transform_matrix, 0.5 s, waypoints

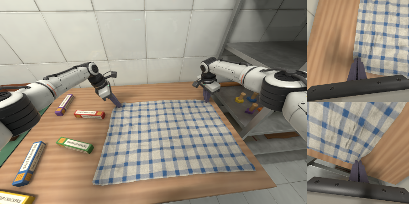R 651 -401 16, 8 -30 -95, 96 26 0, 2. L 662 147 16, 8 -30 -95, -96 -27 0, 2. Base. Head -6 43. Camera 151 -9 499, 73 -8 -68, -11 -99 0
right matrix: -0.250 0.965 0.081 0.651 0.917 0.263 -0.300 -0.401 -0.311 -0.001 -0.950 0.016; gripper: 0.002
left matrix: 0.252 -0.964 0.083 0.662 -0.917 -0.266 -0.298 0.147 0.309 -0.001 -0.951 0.016; gripper: 0.002
base: 0.000 0.000 0.000
head: -0.106 0.750

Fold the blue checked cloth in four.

right matrix: -0.255 0.965 0.067 0.629 0.922 0.263 -0.285 -0.401 -0.292 -0.011 -0.956 0.063; gripper: 0.000
left matrix: 0.257 -0.964 0.069 0.641 -0.922 -0.266 -0.281 0.149 0.289 0.009 -0.957 0.063; gripper: 0.000
